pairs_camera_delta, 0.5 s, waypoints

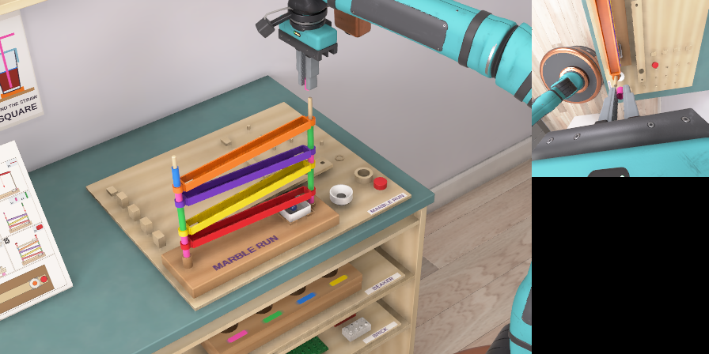R 78 -180 1648, 3 79 62, -62 -47 63, 11. Camera 1209, -4 -79 -62

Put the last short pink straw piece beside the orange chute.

position x=+12 y=+0 z=-2 rotation rx=-0.1 ry=+0.0 rz=-0.7 grip=-3
